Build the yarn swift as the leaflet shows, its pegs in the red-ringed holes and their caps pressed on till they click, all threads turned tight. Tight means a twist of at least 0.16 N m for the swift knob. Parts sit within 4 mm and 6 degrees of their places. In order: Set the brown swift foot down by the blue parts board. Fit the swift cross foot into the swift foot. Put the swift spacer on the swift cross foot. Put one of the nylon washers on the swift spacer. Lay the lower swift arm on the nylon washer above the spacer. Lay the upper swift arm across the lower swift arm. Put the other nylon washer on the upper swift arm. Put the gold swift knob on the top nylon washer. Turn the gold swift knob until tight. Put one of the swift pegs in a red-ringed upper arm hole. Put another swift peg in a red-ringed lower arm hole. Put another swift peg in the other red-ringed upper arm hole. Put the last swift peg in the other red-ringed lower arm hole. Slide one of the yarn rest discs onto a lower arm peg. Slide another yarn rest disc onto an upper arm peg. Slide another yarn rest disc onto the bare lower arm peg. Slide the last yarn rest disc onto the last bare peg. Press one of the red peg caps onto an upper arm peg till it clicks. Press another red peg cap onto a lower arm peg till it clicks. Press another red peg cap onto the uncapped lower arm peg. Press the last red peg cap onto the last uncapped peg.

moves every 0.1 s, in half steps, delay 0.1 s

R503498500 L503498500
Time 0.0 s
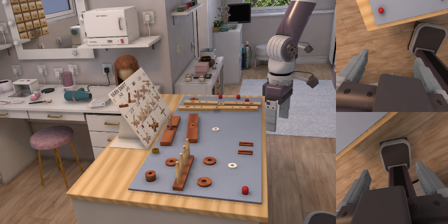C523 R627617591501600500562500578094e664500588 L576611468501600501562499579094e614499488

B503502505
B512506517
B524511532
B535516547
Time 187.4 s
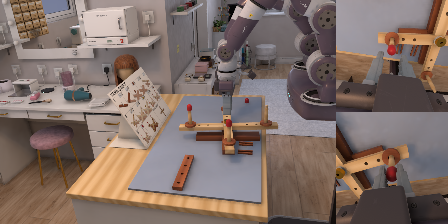C523 R560637604501600501524499597024e598522597 L548623523501600500528500596034e590512509

R502500499
R502492499
R502476499
R503462500
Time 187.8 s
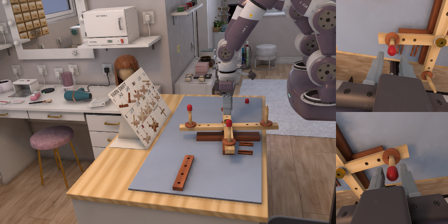C523 R559636604501600501524499597034e598521597 L548623523501600500528500596034e590512509

R505454504
R513458515500500500503
R527470537
R541486559
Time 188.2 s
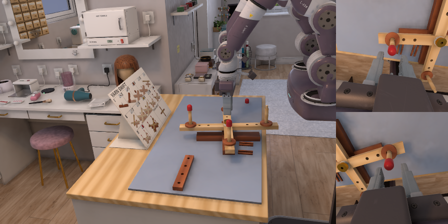C523 R561627606501600500524499597037e604516597 L548623523501600500528500596034e590512509

R554504577499502498500
R560516588
R562526591502502499500
R563534588
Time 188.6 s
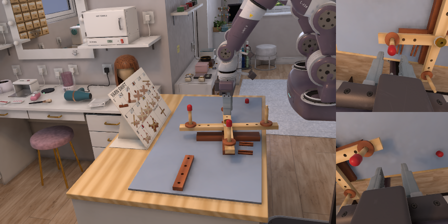C523 R572628623501600499525501597037e609514605 L548623523501600500528500596034e590512509

R560542585
R558548582
R557556580
R554562577502502499500
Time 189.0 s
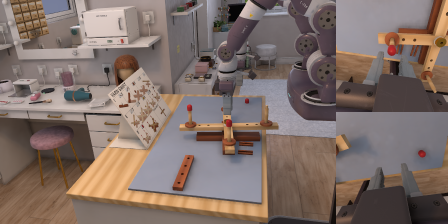C523 R585638642501600499526501597037e611519618 L548623523501600500528500596034e590512509

R552568571
R547572567
R541574559
R533568545
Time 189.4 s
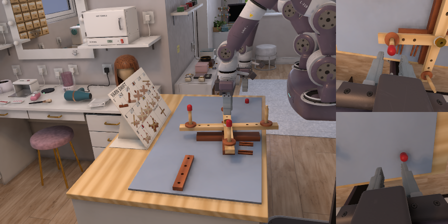C523 R595653657501600498526501596037e612530634 L548623523501600500528500596034e590512509

R524552529
R515534517503502500500
hold
R503502500503500500500
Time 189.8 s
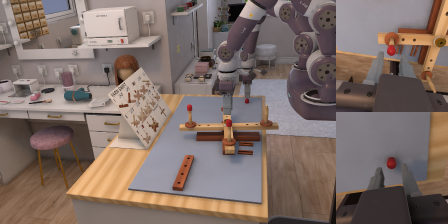C523 R599664663501600499527501596037e613540643 L548623523501600500528500596034e590512509

hold
hold
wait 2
R500498497
hold
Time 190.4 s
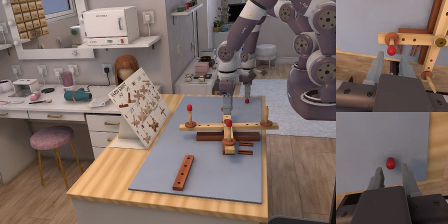C523 R599664663501600500527500596037e613541643 L548623523501600500528500596034e590512509

R500498497
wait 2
R498510497
R496522498
R496532498
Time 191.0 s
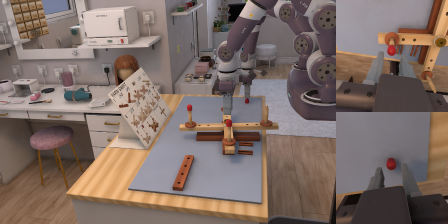C523 R599665663501600500527500596037e612542643 L548623523501600500528500596034e590512509

R499536498
R502528499
R502518499
hold
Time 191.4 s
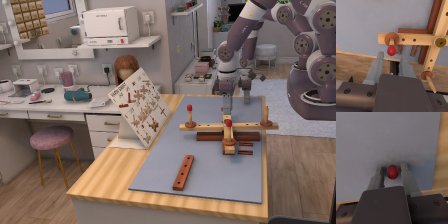C523 R598672663501600500527500596037e610548645 L548623523501600500528500596034e590512509

hold
R502498499
R502498499500500500463
hold
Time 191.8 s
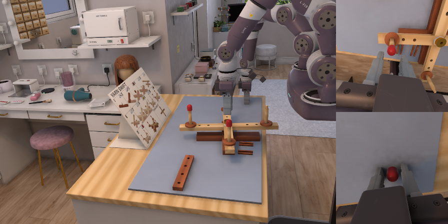C523 R598673663501600500527500596037e610549646 L548623523501600500528500596034e590512509

hold
hold
R502496496
R501484492500502500500
R501470484500504500500e497472492 Le500502500
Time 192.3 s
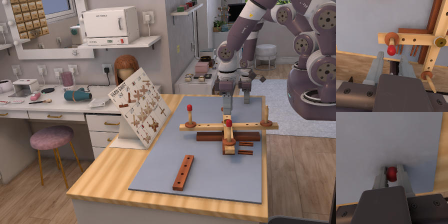C523 R599673663501600500527500596022e610549646 L548623523501600500528500596034e590512509

R500460463500510500500
R498456440500516500500
R497452418500522500500
R497452405498524501500
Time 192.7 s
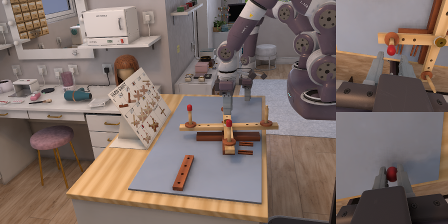C523 R598666655501600500534499594022e609541640 L548623523501600499528500596034e590512509

R498454402498526501500
R496456401497528500500
R498460400497528500500
R500462398497528500500
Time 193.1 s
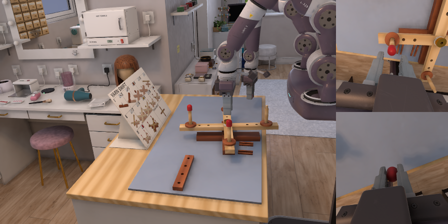C523 R597655635501600501552499585022e607529625 L548623523501600500528500596034e590512509

R497462398498528501500e504464418
R498462397500528500500e513466413 Le497500500
R498462397499528498500
R497462398497528500500
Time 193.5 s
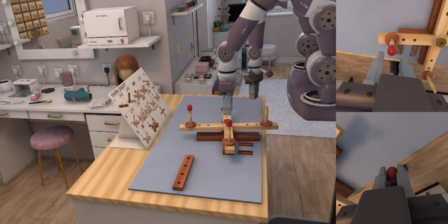C523 R596647614501600501569498573022e609521607 L548623523501600500528500596034e590512509

R498464397496528501500
R498464397496528501500
R498464397497528500500
R498462397497528500500
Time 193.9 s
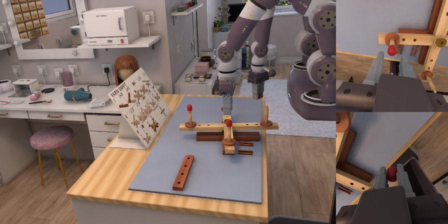C523 R595639592501600501583499556022e614514591 L548623523501600500528500596034e590512509

R498462397496528498500
R497462398494528499500
R497464408496526501500
R499466418497522500500
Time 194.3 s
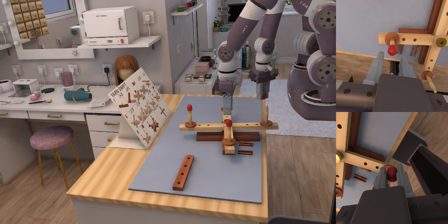C523 R595631571501600501593499538022e621510580 L548623523501600500528500596034e590512509

R501474437496516498500
R500482456496512498500
R499490478
R500496493
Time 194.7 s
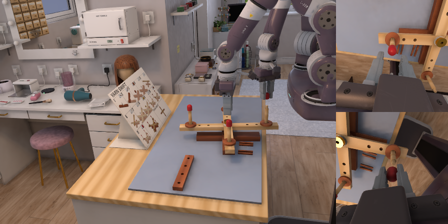C523 R594625557501600500597499526022e624508575 L548623523501600500528500596034e590512509

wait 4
R501500502
hold
hold
hold
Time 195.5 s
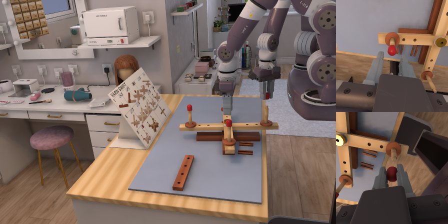C523 R594625556501600499597499525022e624508575 L548623523501600500528500596034e590512509

R505510504
R509522508
R507530510
R506532508
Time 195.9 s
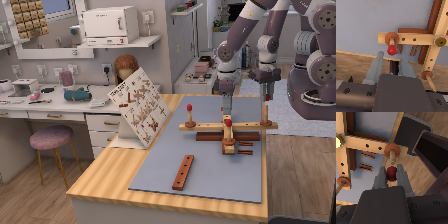C523 R595628557502600500597499525022e623509575 L548623523501600500528500596034e590512509

R505528504
R504524502
R503518500
R503516500
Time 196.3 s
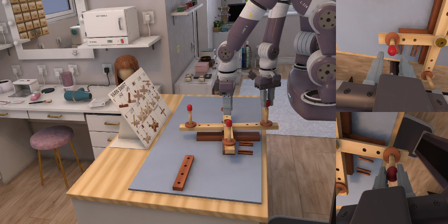C523 R595635558502600500597499525022e618513572 L548623523501600500528500596034e590512509

R506520501
R506522501
R507522500
R507522500
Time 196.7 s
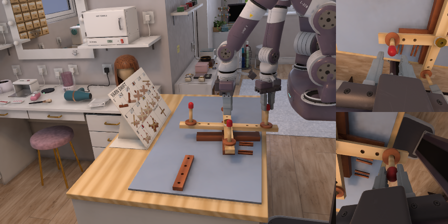C523 R596639558502600500597499525022e615515570 L548623523501600500528500596034e590512509

R504518499
R503518500
R501518502
R501518502
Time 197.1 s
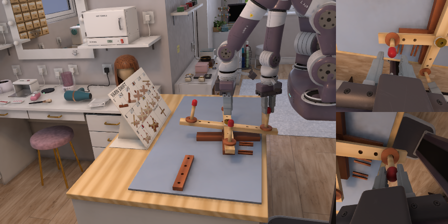C523 R597642558501600500597499525022e613518568 L548623523501600500528500596034e590512509

hold
R501510502
R498496501
R496484501502502499500
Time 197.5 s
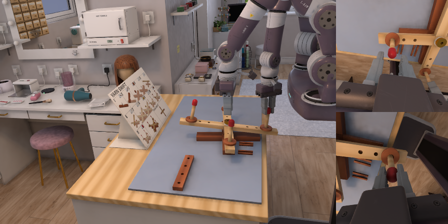C523 R596643557501600499597499525022e612518568 L548623522501600500528500596034e590512509

R496474501
R497470500500502500500
R500478500
hold
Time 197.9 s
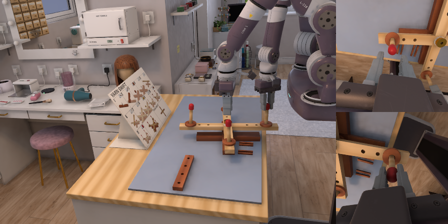C523 R595637557501600500597499523022e616515570 L548623523501600500528500596034e590512509

hold
hold
hold
hold
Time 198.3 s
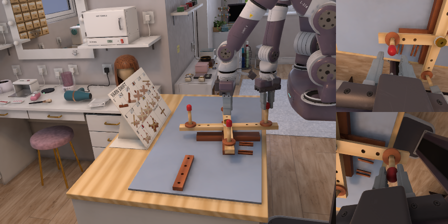C523 R595637557501600500597499523022e616514571 L548623523501600500528500596034e590512509

hold
hold
hold
hold
